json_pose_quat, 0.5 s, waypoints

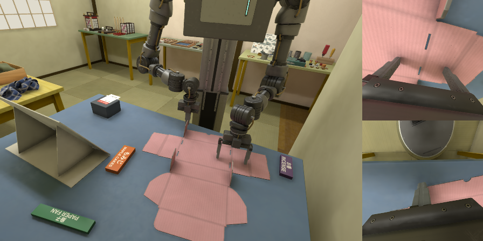R 197 -116 36, 9 -1 -100, 9 100 0, 0. L 409 111 19, 19 -1 -98, 9 100 0, 110. Base. Camera 1018 -50 586, -83 -10 -55, -16 99 6
{"right": {"position": [0.197, -0.116, 0.036], "rotation": [0.046, 0.046, 0.998, -0.001], "gripper": 0.000}, "left": {"position": [0.409, 0.111, 0.019], "rotation": [0.095, 0.047, 0.994, -0.003], "gripper": 0.110}, "base": [0.000, 0.000, 0.000]}

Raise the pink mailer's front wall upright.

{"right": {"position": [0.219, -0.118, 0.053], "rotation": [0.055, 0.046, 0.997, -0.004]}, "left": {"position": [0.408, 0.111, 0.002]}}
